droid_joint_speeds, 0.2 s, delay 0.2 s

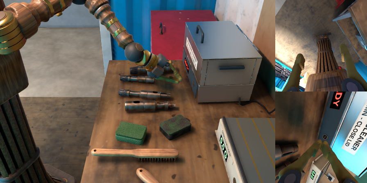R joints 102 3 -52 103 -10 32 -18, 425 -658 979, 39 -71 -59, 29 -52 81, 0. L joints 144 -9 42 87 -21 -61 50, 429 -34 1158, 0 0 -100, 0 -100 0, 100. Torso joints 480. Camera -424 -936 1568, 71 38 -59, 46 -89 -2

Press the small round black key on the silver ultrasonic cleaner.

[-0.06, 0.04, 0.01, -0.10, 0.01, -0.03, 0.00, 1.00, 0.00, 0.00, 0.00, 0.00, 0.00, 0.00, 0.00, 0.00, 0.000]
